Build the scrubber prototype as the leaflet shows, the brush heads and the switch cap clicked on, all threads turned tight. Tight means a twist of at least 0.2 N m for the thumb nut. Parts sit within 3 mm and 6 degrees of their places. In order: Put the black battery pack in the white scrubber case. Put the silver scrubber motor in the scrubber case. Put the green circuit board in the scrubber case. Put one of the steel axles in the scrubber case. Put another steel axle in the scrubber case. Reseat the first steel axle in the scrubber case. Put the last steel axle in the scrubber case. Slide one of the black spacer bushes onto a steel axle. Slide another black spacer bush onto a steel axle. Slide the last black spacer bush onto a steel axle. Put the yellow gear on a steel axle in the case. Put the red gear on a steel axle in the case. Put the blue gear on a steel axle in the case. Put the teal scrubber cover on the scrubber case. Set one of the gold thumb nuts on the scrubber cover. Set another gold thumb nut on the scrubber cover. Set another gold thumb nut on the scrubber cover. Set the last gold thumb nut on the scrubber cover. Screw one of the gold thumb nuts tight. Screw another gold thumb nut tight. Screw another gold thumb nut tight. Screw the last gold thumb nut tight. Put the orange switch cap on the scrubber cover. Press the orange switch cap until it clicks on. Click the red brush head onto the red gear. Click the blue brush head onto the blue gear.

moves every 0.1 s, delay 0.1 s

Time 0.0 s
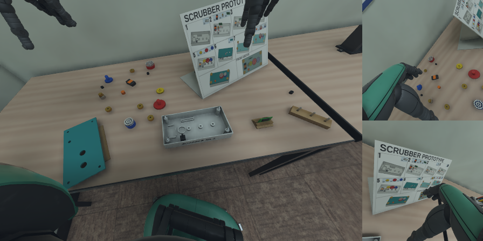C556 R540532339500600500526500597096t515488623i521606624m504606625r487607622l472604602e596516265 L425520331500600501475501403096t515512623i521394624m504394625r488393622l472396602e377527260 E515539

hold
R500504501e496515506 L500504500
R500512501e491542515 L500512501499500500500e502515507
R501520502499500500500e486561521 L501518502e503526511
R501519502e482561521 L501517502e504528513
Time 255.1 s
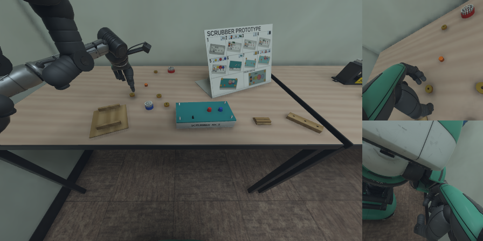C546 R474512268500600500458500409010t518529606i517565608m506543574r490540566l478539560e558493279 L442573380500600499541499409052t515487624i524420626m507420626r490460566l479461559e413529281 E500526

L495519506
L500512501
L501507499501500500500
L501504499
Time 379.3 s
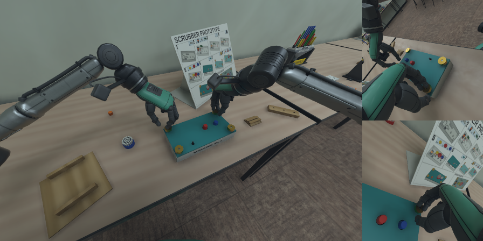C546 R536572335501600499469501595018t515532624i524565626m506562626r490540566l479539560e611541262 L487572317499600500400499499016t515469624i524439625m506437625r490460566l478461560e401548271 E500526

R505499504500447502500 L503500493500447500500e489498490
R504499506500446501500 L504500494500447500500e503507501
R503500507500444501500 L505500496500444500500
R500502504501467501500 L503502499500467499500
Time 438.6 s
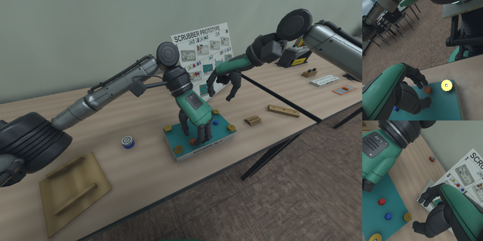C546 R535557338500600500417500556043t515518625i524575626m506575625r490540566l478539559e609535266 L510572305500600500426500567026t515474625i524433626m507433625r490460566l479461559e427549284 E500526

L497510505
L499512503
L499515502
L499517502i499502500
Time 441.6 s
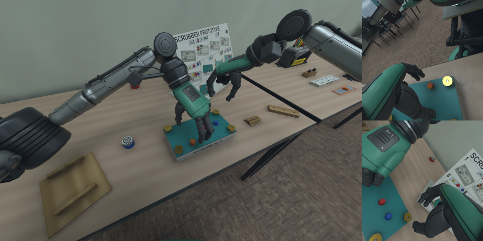C546 R535557338500600500417500556043t515518625i524575626m506575625r490540566l478539559e609535266 L508569308500600500426500567076t515499625i524408625m507408626r490460566l479461559e427547284 E500526

B514497500
B521495500
B527494500
B530493500
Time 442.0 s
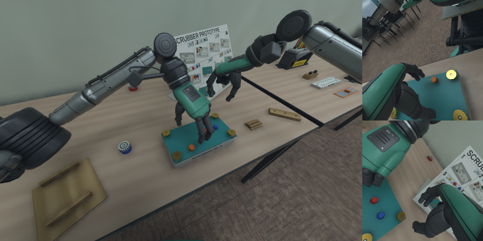C546 R535557338500600500417500556043t515518625i524575626m506575625r490540566l478539559e609535265 L508569308500600500426500567076t515499625i524408625m507408626r490460566l479461559e427547283 E500526

B530493500
B528494500
B524495500
B518496500
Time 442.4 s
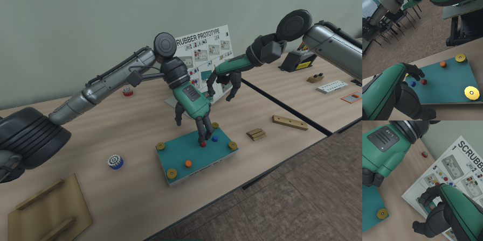C546 R535557338500600500417500556043t515518625i524575626m506575625r490540566l478539559e609535264 L508569308500600500426500567076t515499625i524408625m507408626r490460566l479461559e426546283 E500526

B511497500
hold
hold
R500498498500500500500
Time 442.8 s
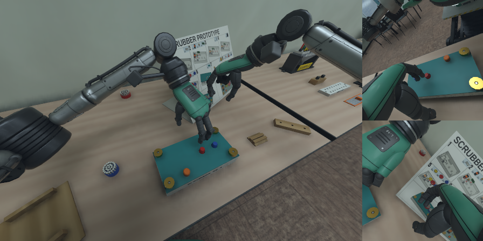C546 R535557338500600500417500556043t515518625i524575626m506575625r490540566l478539559e609535266 L508569308500600500426500567076t515499625i524408625m507408626r490460566l479461559e427546284 E500526

hold
hold
hold
hold
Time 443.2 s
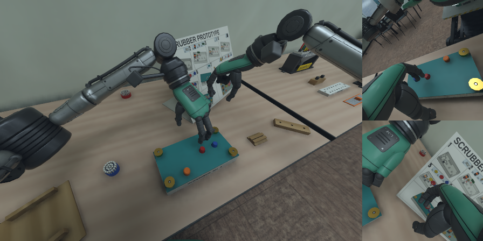C546 R535557338500600500417500556043t515518625i524575626m506575625r490540566l478539559e609535266 L508569308500600500426500567076t515499625i524408625m507408626r490460566l479461559e427546284 E500526

hold
L489500510500492500500
L477500521500482500500
L465500532500474500500
L459500538500469500500
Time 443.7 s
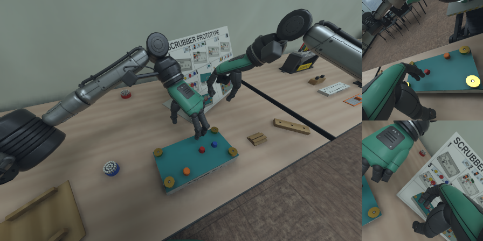C546 R535557338500600500417500556043t515518625i524575626m506575625r490540566l478539559e609535266 L504569312500600500418500558076t515499625i524408625m507408626r490460566l479461559e422547283 E500526

L457500541500466500500
L456500541500466500500
L456499541501466500500e474493486
L456499541501466501500e477492487
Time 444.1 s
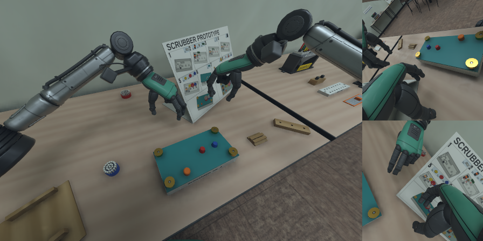C546 R535557338500600500417500556043t515518625i524575626m506575625r490540566l478539559e609535266 L486569329500600499401500514076t515499625i524408625m507408626r490460566l479461559e410547277 E500526

L456499541501466501500e482493489
L456501541500466500500e486495491
L456500542500466500500
L456500541501466501500
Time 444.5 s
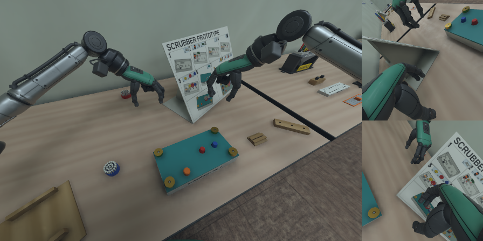C546 R535557338500600500417500556043t515518625i524575626m506575625r490540566l478539559e609535266 L468569346500600499406500465076t515499625i524408625m507408626r490460566l479461559e402544273 E500526

L456499541501466501500
L457499541501466501500
L457500542501466501500
L458501541501466501500
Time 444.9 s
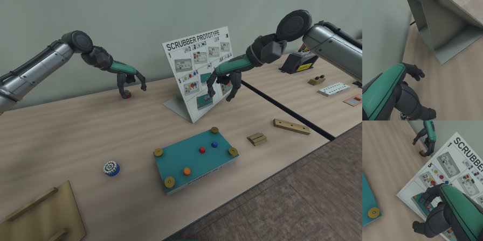C546 R535557338500600500417500556043t515518625i524575626m506575625r490540566l478539559e609535266 L449569364500600499435500424076t515499625i524408625m507408626r490460566l479461559e401541272 E500526

L462508537500470500500
L470516530501475501500
L481520518501484501500
L492519508501493501500
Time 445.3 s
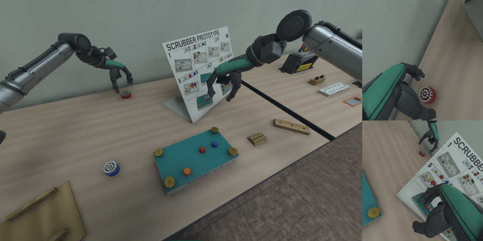C546 R535557338500600500417500556043t515518625i524575626m506575625r490540566l478539559e609535266 L433573379501600499473500404076t515499625i524408625m507408626r490460566l479461559e406540276 E500526

L499514502
L501508500e499500500
L501504500
L501501500500500500500
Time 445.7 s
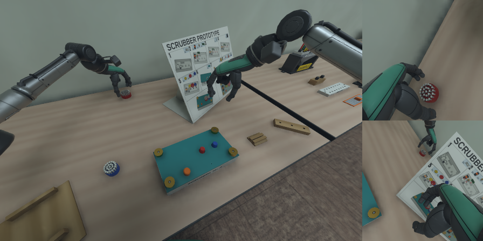C546 R535557338500600500417500556043t515518625i524575626m506575625r490540566l478539559e609535266 L431579381500600500479500402076t515499625i524408625m507408626r490460566l479461559e406541276 E500526

hold
hold
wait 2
L499500502
L497501504
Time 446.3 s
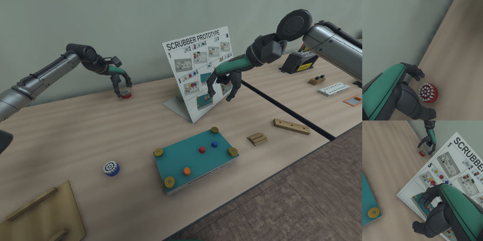C546 R535557338500600500417500556043t515518625i524575626m506575625r490540566l478539559e609535266 L431579382500600500479500402076t515499625i524408625m507408626r490460566l479461559e406541276 E500526

L497500504
L498500502
L499499501
hold
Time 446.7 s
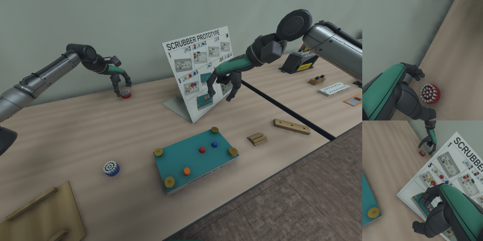C546 R535557338500600500417500556043t515518625i524575626m506575625r490540566l478539559e609535266 L430579383500600500479500402076t515499625i524408625m507408626r490460566l479461559e408541277 E500526

hold
hold
L500507500t500497500i500505500m500505500
L499513500
L499516500t500497500i500505500m500505500
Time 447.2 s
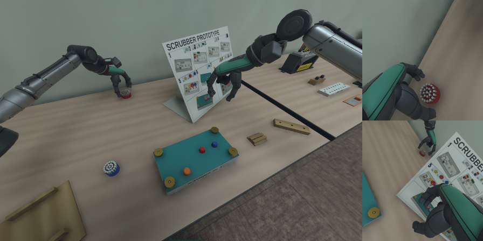C546 R535557338500600500417500556043t515518625i524575626m506575625r490540566l478539559e609535266 L430581383500600500479500402072t515498625i524410625m507410626r490460566l479461559e408541278 E500526

L500512500t500497500i500505500m500505500
L501508499t500497500i500505500m500505500
L500504500t500497500i500505500m500505500
L500501500t500497500i500505500m500505500
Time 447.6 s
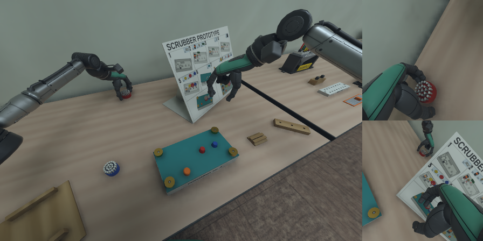C546 R535557338500600500417500556043t515518625i524575626m506575625r490540566l478539559e609535266 L430586383500600500479500402062t515494625i524417625m507417626r490460566l479461559e408543277 E500526

Lt500497500i500505500m500506500
Lt500496500i500505500m500506500
Lt500496500i500505500m500506500
Lt500496500i500505500m500506500
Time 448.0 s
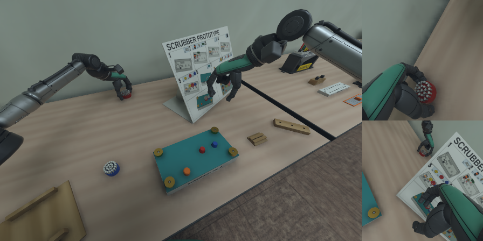C546 R535557338500600500417500556043t515518625i524575626m506575625r490540566l478539559e609535266 L430586383500600500479500402052t515490625i524423625m506424626r490460566l479461559e409543277 E500526

Lt500496500i500505500m500506500
Lt500496500i500505500m500506500
Lt500500499i500502500m500501500
Lt500493499i499502499m500503498
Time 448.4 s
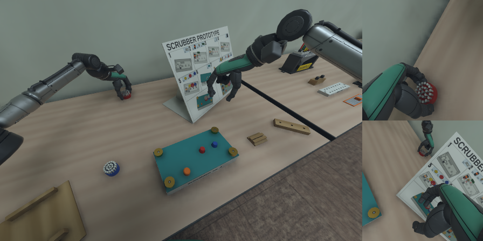C546 R535557338500600500417500556043t515518625i524575626m506575625r490540566l478539559e609535266 L430586383500600500479500402045t515489625i524428626m507429626r490460566l479461559e409543277 E500526

L499499500t501485499i499505499m500506498r500499498l500500498
Lt501480497i499508498m499508497r500500497
Lt501482498l501500497
Lt501482497i499511498m500510497r500500497
